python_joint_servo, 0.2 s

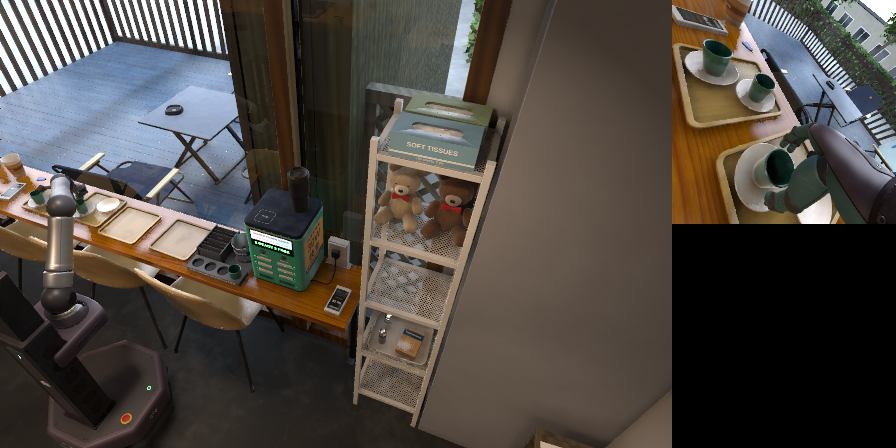R joints -20 44 35 69 -40 39 26, 571 434 73, 0 0 -100, 80 60 0, 67, tips 15 6 125, 24 87 125, 7 88 125, -10 40 66, -21 39 59. Torso joints 469. Base. Camera -502 -1362 1474, 68 26 -68, 36 -93 0
arm.servo_j([-0.344, 0.763, 0.609, 1.209, -0.697, 0.683, 0.448])
arm.gripper.move(0.067)
arm.move_thumb(0.015, 0.006, 0.125)
arm.move_index(0.024, 0.087, 0.125)
arm.move_middle(0.007, 0.088, 0.125)
arm.move_ring(-0.010, 0.040, 0.066)
arm.move_little(-0.021, 0.039, 0.059)
torso.move(0.469)
base.move(0.000, 0.000, 0.000)

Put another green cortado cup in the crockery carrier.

arm.servo_j([-0.350, 0.775, 0.595, 1.225, -0.709, 0.656, 0.465])
arm.move_index(0.024, 0.088, 0.125)
arm.move_middle(0.007, 0.087, 0.125)
arm.move_little(-0.021, 0.040, 0.059)
